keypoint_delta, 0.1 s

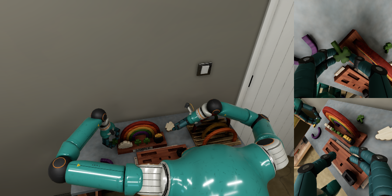R 153 846 800, -71 70 8, 51 42 75, 29, tips 0 -24 145, 12 23 147, -12 22 146. L -187 924 773, 20 97 16, 57 -25 79, 27, tips 0 22 145, 12 -22 146, -12 -23 146. Base. Camera 1016, 0 63 78, 100 1 0

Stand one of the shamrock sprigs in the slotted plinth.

R493487512487484517502501506t500500500i500500500m500500500 L539484478513491506539490526t500490497i500508498m500508498 B500500500
